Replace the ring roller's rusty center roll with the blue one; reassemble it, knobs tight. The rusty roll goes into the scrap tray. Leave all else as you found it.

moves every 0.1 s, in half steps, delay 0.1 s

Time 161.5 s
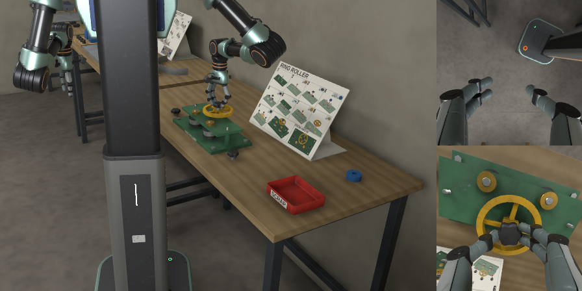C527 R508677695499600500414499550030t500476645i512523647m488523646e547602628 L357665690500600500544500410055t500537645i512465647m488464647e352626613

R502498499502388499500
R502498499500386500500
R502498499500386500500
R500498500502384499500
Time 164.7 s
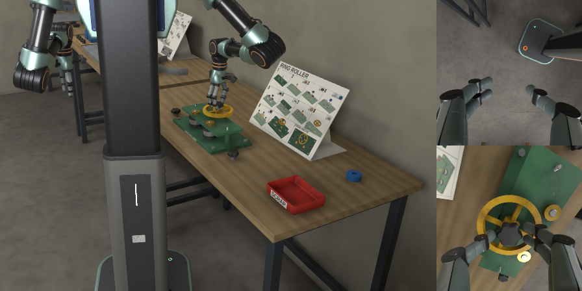C527 R509677695500600500437500422045t500468645i512531647m488531647e547603628 L357665690500600500544500410055t500537645i512465647m488464647e352626613

R499500498500608500500
R499498498500608500500
R499498498500604500500
R499500498500606500500
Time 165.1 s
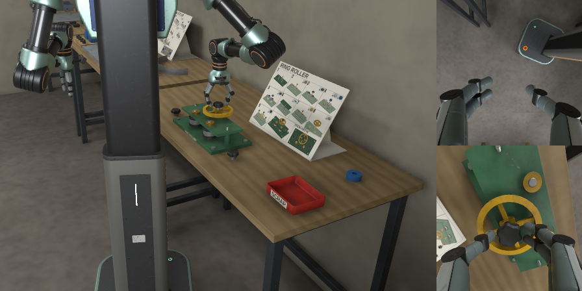C527 R509677695500600500400500492045t500468645i512531647m488531647e547603627 L357665690500600500544500410055t500537645i512465647m488464647e352626613

R499500498500606500500
R500498500500606500500
R500498500500608500500
R500498500500606500500
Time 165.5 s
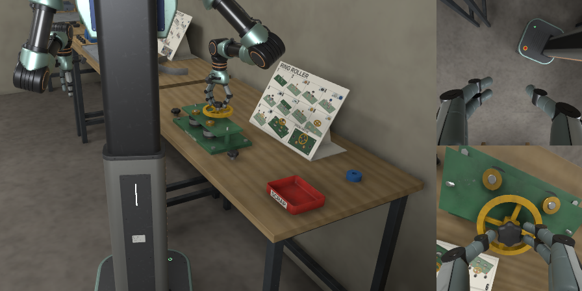C527 R509677695500600500433500574045t500468645i512531647m488531647e546603627 L357665690500600500544500410055t500537645i512465647m488464647e352626613

R499498498500604500500
R499498498500604500500
R499500498500608500500
R499500498500606500500
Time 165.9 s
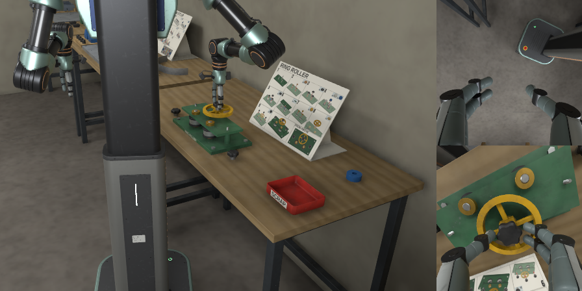C527 R509677695500600500507500600045t500468645i512531647m488531647e546603627 L357665690500600500544500410055t500537645i512465647m488464647e352626613

R500498500500608500500
R500498500500606500500
R499498498500606500500
R499498498500604500500
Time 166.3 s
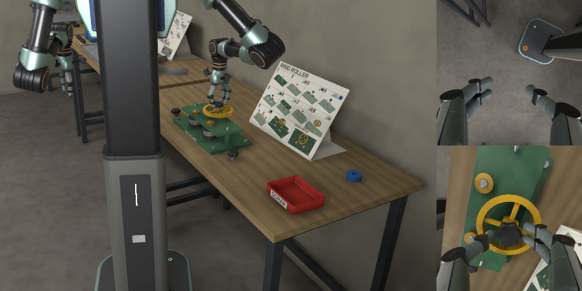C527 R509677695500600500571500571045t500468645i512531647m488531647e546603627 L357665690500600500544500410055t500537645i512465647m488464647e352626613

R499498498500606500500
R499500498500606500500
R499500498500582500500
R500498500500540500500
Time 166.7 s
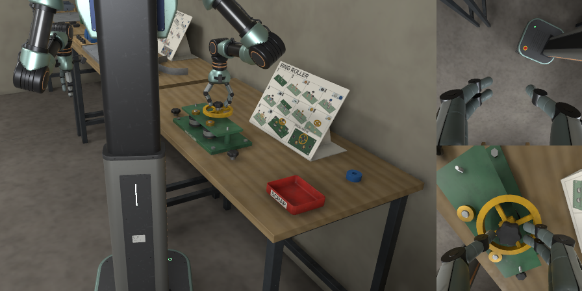C527 R509677695500600500600500499045t500468645i512531647m488531647e546603627 L357665690500600500544500410055t500537645i512465647m488464647e352626613

R500498500
hold
hold
Rt500504501i500494500m500495500
hold
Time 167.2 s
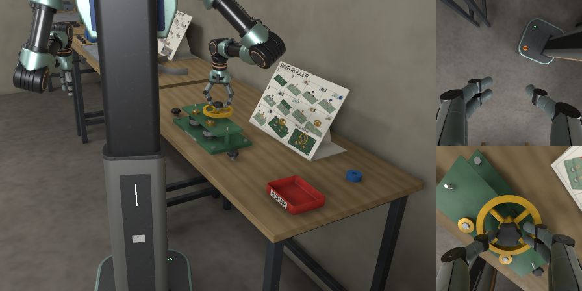C527 R509677695500600500598500481045t500468645i512531647m488531647e547603628 L357665690500600500544500410055t500537645i512465647m488464647e352626613

Rt500505500i500494500m500495500
Rt500506500i500494500m500495500
Rt500506500i500494500m500495500
Rt500501500i500499500m500495500
